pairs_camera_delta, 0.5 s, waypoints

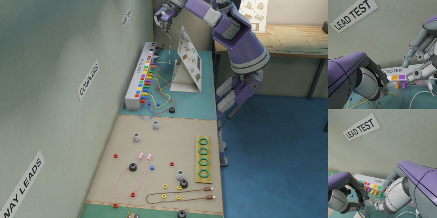R -9 -560 1857, 28 89 -35, -96 28 -7, 9, tips 15 29 124, 15 64 125, 6 43 74, -10 40 66. L 14 -508 1813, -3 80 60, 91 -24 35, 1, tips 13 -38 124, 25 -57 126, 6 -52 125, -10 -43 55. Base. Camera 966, -1 -80 -60

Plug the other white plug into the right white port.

R: position x=+16 y=+43 z=-17 rotation rx=-1.5 ry=+0.3 rz=+0.3 grip=+1 thumb thumb_x=+0 thumb_y=+0 thumb_z=+0 index index_x=-1 index_y=+0 index_z=+0 middle middle_x=+0 middle_y=+0 middle_z=+0 ring ring_x=+0 ring_y=+0 ring_z=+0 | L: grip=-1 thumb thumb_x=+3 thumb_y=-12 thumb_z=-4 index index_x=-2 index_y=+7 index_z=-3 middle middle_x=+0 middle_y=+5 middle_z=-2 ring ring_x=+0 ring_y=+0 ring_z=+0 | base forward=+0 left=+0 turn_left=+0.0
